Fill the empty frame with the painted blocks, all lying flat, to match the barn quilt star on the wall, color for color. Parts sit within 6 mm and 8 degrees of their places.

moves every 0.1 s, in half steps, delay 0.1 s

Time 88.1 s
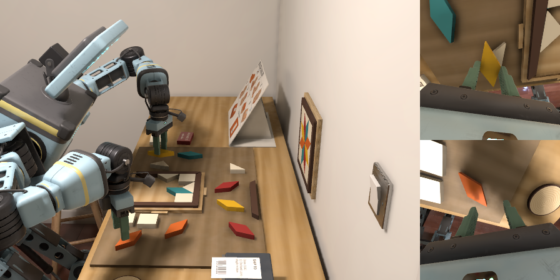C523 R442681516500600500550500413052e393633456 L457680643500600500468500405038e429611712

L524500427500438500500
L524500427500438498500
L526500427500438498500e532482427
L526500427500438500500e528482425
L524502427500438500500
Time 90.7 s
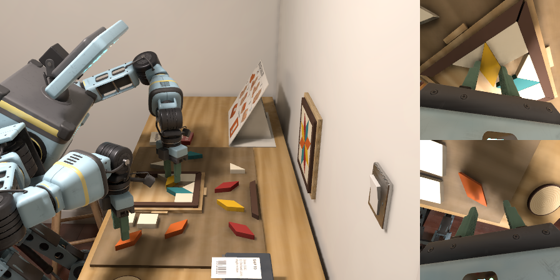C523 R442681516500600500550500413052e393633456 L469688607500600500569500427038e444610677

L500500500500500500508
hold
hold
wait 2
L510484504500490500505
L524468511500480500500
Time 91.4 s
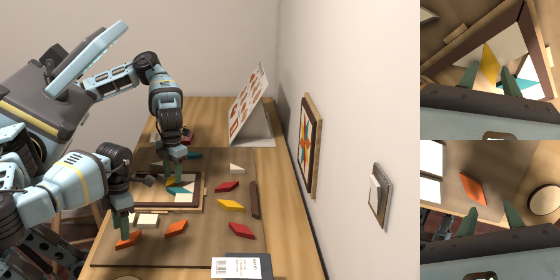C523 R442681516500600500550500413052e393633456 L470688607500600500569500428046e444609677

L545468523500464500500
L561478530500448500500
L571488534500440500500
L575496536500436500500e502502494
L573500536500436500500
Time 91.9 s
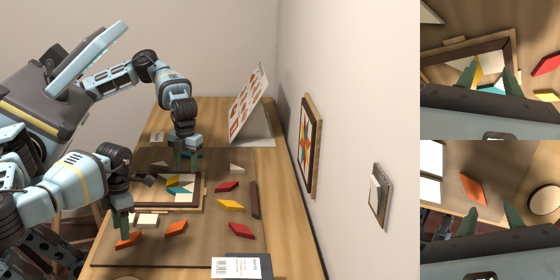C523 R442681516500600500550500413052e393633456 L485681615500600500593500464051e444609678

L573500536500438500500
L575502538502436500500
L575502538502436500500
L575502538502436498500
L573504536500438498500
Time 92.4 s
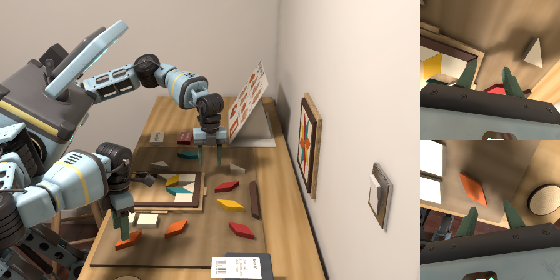C523 R442681516500600500550500413052e393633456 L505681625499600500597501523051e447614672

L569506534500442498500
L565510530502446498500
L551510524502458500500
L535508517500472500500
L518504509500484498500
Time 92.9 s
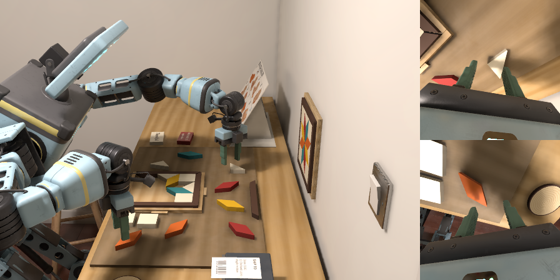C523 R442681516500600500550500413052e393633456 L521683632499600500576501566051e450625660

hold
L502500502
hold
hold
L500512498
